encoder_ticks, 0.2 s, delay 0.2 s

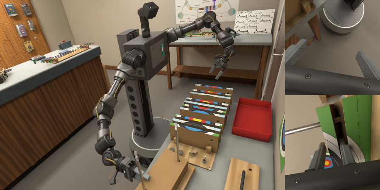R joints 162 127 -146 62 -23 30 -46, 449 -799 95, 99 -9 -7, -7 1 -100, 30. L joints 112 23 -143 88 -38 53 -166, 500 216 125, -44 -30 -85, -57 82 0, 110. Torso joints 642. Base. Camera 760 -1162 785, -51 70 -50, 85 51 -14
3893,3489,382,2750,1789,2394,1527,30,3323,2306,418,3051,1612,2654,156,110,642,0,0,2048

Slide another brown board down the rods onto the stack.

3728,3525,487,2889,1781,2376,1532,30,3322,2306,418,3049,1612,2655,155,110,643,0,0,2048
